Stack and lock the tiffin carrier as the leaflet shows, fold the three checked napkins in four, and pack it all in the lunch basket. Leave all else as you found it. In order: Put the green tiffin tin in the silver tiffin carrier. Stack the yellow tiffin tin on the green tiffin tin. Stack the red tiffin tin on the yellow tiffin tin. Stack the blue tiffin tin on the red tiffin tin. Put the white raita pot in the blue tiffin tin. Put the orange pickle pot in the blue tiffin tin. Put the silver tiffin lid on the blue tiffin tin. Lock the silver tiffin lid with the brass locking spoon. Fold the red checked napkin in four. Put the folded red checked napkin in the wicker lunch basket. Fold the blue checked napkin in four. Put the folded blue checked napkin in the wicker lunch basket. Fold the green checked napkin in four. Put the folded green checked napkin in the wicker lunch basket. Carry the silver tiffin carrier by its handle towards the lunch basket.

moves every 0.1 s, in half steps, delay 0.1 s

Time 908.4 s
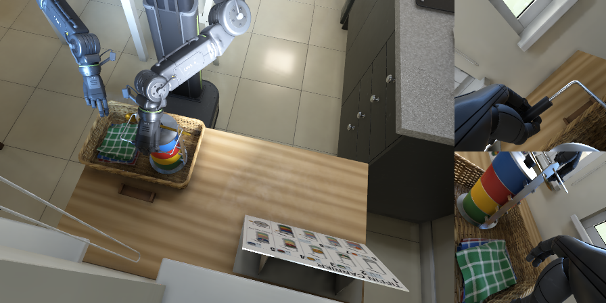C565 R403724396484597484536491407056t512505604i520573605m505574605r492534555l482533550e356666482 L450704348501600500522499598000t514462603i521454606m505461603r491464547l481465543e508653426

Lt499502500i499498500m500497500
Lt499503500m500497500
Lt499508501i500496500m500492501r500501501l500500501
Lt498514502i500490499m500483502r500501504
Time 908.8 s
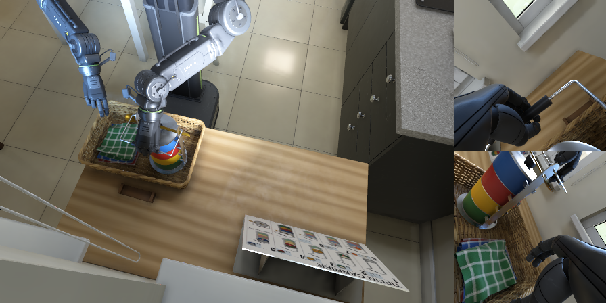C565 R403724396484597484536491407056t512505604i520573605m505574605r492534555l482533550e356666482 L450704348500600500522499598000t515463603i520450606m505458603r491464547l481465543e508653426

Lt498519501i500484498m500478501r500501504l500501503
Lt499516501i499486499m500484501r500502504l501502505
Lt500511500i500493500r500501504
Li500499501r500501504l500500503
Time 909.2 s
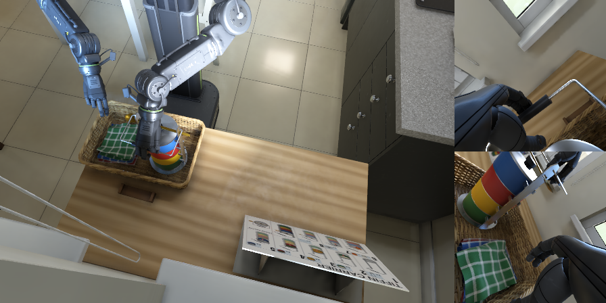C565 R403724396484597484536491407056t512505604i520573605m505574605r492534555l482533550e356666482 L450704348500600500522500598034t513482604i520435605m505437604r492466552l482467547e508653426

Lr500500502l500500501
Lt500501500m500500501r500500501l501500501
Ll501500501
hold
Ll500500501
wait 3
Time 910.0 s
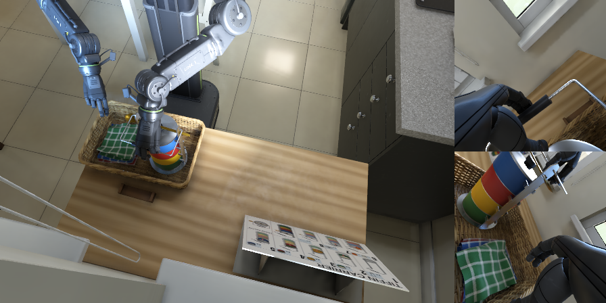C565 R403724396484597484536491407056t512505604i520573605m505574605r492534555l482533550e356666482 L450704348500600500522500598038t513486604i520435606m505436606r492466555l482467550e508653426

hold
L500500500
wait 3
R499492504 L502488501
R499484507 L502476501
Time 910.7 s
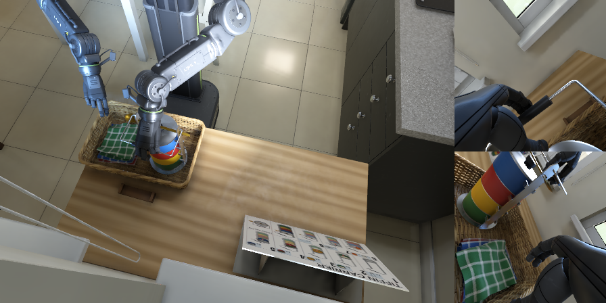C565 R403724396484597484536491407056t512505604i520573605m505574605r492534555l482533550e356666482 L450704348500600500522500598038t513486604i520435606m505436606r492466555l482467550e507653426

R498476512 L500458500
R497472513 L499446502t500501500i500499500m500499500
R497466516 L499438502499500502500
R496460517 L502432504496500502500t500503500i500498500m500497500
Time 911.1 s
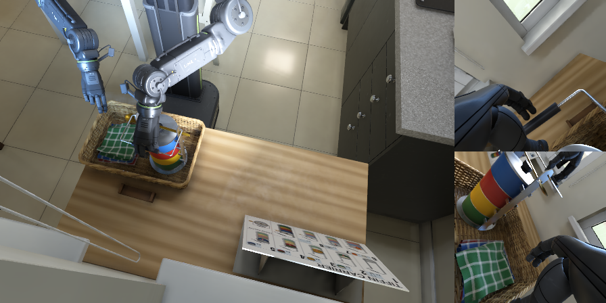C565 R402720397484597484536491407056t512505604i520573605m505574605r492534555l482533550e354666483 L450697348500600500522500598038t513486604i520435606m505435606r492466555l482467550e509652425

R496458520 L506422508490500502500t500507500i500494500m500493500e529484493
R496456523 L513414516483500504500t500502500i500498500m500498500e541486501
R497458526 L527418530481500504500t500506500i500494500m500494500e558488515
R498458527t500498500i500503500m500503500 L545428546481500504500t500502500i500498500m500498500
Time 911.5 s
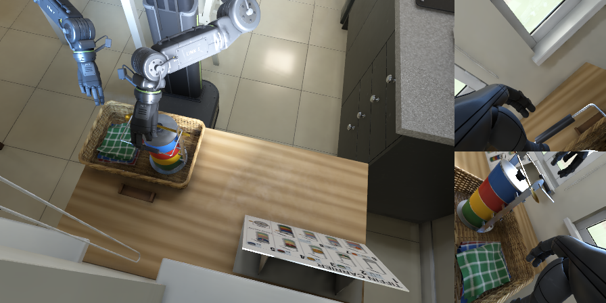C565 R401713401484597484536491407056t512505604i520573605m505574605r492534555l482533550e350664485 L451684349498600493522507597047t513491604i520431606m505431606r492466555l482467550e513650424

R497460531500502497500t500496500i500504500m500504500 L562452563486500504500t500507500i500493500m500493500
R497462537500502494500t500498500i500502500m500502500 L573472572490500502500t500502500i500498500m500498500
R496464541499504492500t500494500i500506500m500505500 L579488577t500507500i500494500m500494500
R497464544501504490500t500497500i500503500m500502500e472486526 L582494580497500500500t500503500i500498500m500498500
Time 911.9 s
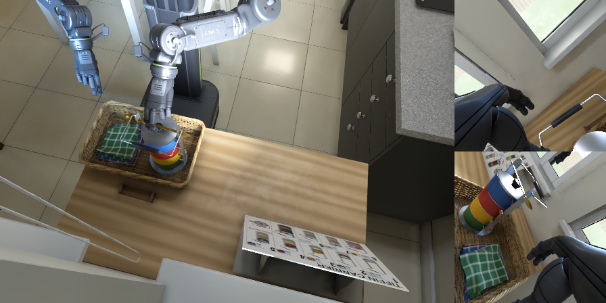C565 R401706406486598484535490407062t512502604i520576605m505577605r492534555l482533550e347663489 L462675359496599484521516596057t513496604i520425606m505425606r492466555l482467550e527648431

R495466546501504490500t500493500i500507500m500507500 L582494580497500500500t500508500i500493500m500493500
R495468546499504489500t500498500i500502500m500503500 L581496581497500500500t500503500i500497500m500497500
R496472541499504492500t501494499i500506499m500508500 L582496582497500500500t500507500i500493500m500492500
R497476537499504492500t501497500i500502500m500503500 L582496580497500500500t500503500i500497500m500496500
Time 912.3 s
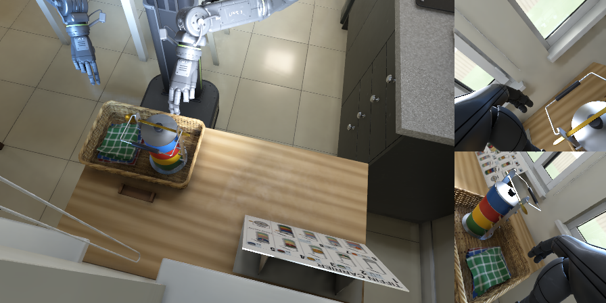C565 R400700414492598484532487406074t512496604i520583606m505583605r492534555l482533550e342660494 L476674372496598481521519596070t513502605i520419606m505420606r492466555l482467550e544643443

R499480533t500494499i500506499m500506500 L568496568497500500500t500507498i500493498m500492499
R497484526500502494500 L550496553t500505499
R499490517t500498499 L528498532500502500500
hold
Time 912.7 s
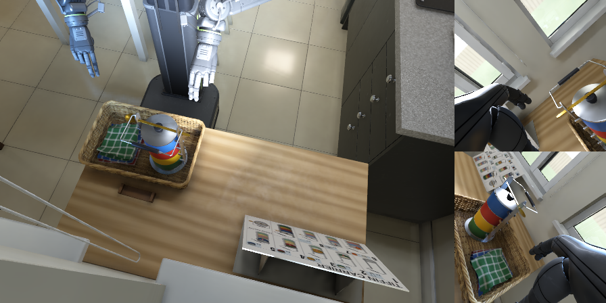C565 R400696419495599484530486406081t512490603i520589604m505589605r492534555l482533550e340659499 L487674383495598479521521595080t512510603i520412604m505411605r492466555l482467550e558629454

L503500505
hold
hold
hold
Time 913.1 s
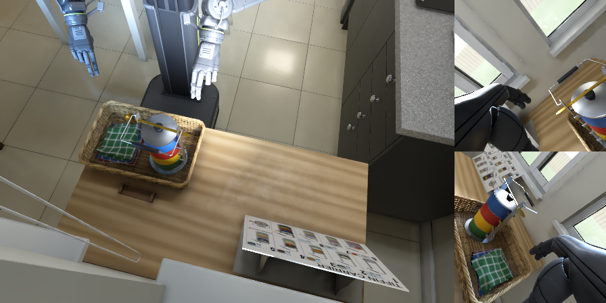C565 R400696419496599484530486406081t513490603i520589604m505589605r492534555l482533550e339658500 L488674384495598480522521595080t512511603i520411604m505411605r492466555l482467550e560626455

hold
hold
hold
R499498502
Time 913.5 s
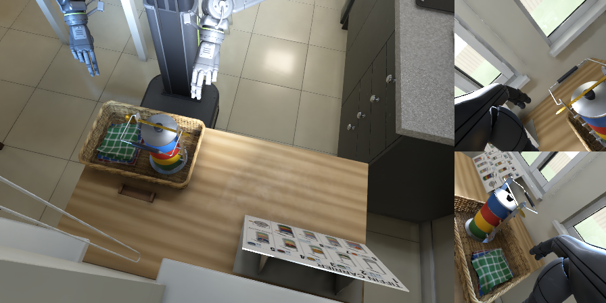C565 R400696420496599484530486406081t513490603i520589604m505589605r492534555l482533550e339658500 L488674384495598480522521595080t512511603i520411604m505411605r492466555l482467550e560626455

hold
hold
hold
hold
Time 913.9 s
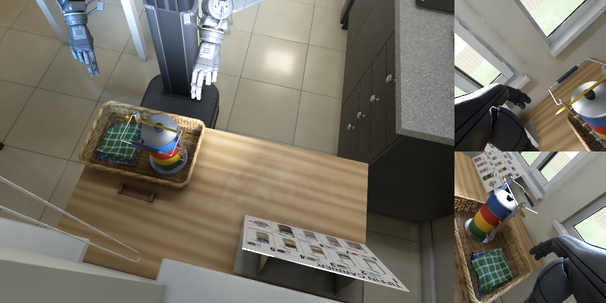C565 R400696419496599484530486406081t513490603i520589604m505589605r492534555l482533550e339658500 L488674384495598480522521595080t512511603i520411604m505411605r492466555l482467550e560626455

done
